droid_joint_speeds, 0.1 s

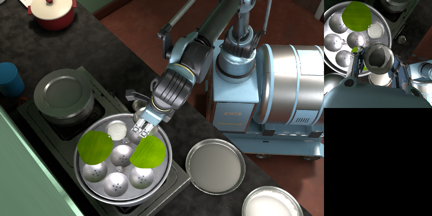R joints -67 23 76 -22 89 -90, 634 630 361, 33 -13 -93, -39 -92 -1, 58. Camera 533 1147 1317, 5 -51 -86, -100 -6 -2

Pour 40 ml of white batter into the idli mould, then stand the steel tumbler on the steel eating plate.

[-0.42, -0.25, 0.24, -0.53, 0.04, -0.02, 0.83]
